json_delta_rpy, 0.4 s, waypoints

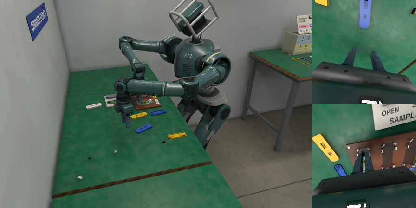R 374 -83 848, 1 0 -100, -22 -98 0, 8. L 573 173 892, 0 0 -100, 1 100 0, 43. Base. Camera 906 1101 1560, -41 -76 -50, -87 49 -2

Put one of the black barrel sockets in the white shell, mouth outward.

{"right": {"position": {"x": -0.4, "y": -0.7, "z": -7.8}, "rotation": {"roll": 0.0, "pitch": 0.0, "yaw": -0.2}, "grip": 0.00}, "left": {"position": {"x": 0.0, "y": 0.2, "z": -0.2}}, "base": {"forward": -0.2, "left": 0.1, "turn_left": 0.0}}
